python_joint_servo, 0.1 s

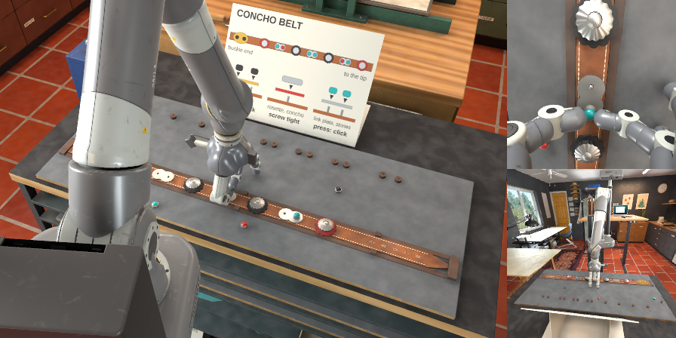R joints 4 33 -15 128 17 25 -27, 449 -122 38, 0 0 -100, 95 -30 0, 8, tips 0 -18 158, 30 95 177, 0 13 160, -30 95 176. Torso joints 829. Base. Camera -344 -231 958, 69 5 -73, 7 -100 1
arm.servo_j([0.069, 0.576, -0.260, 2.240, 0.296, 0.428, -0.468])
arm.gripper.move(0.008)
arm.move_thumb(0.000, -0.018, 0.158)
arm.move_index(0.030, 0.095, 0.177)
arm.move_middle(0.000, 0.013, 0.160)
arm.move_ring(-0.030, 0.095, 0.176)
torso.move(0.829)
base.move(0.000, 0.000, 0.000)

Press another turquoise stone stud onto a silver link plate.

arm.servo_j([0.082, 0.588, -0.249, 2.240, 0.307, 0.413, -0.474])
arm.gripper.move(0.000)
arm.move_thumb(0.000, -0.011, 0.155)
arm.move_index(0.030, 0.095, 0.176)
arm.move_middle(0.000, 0.003, 0.155)
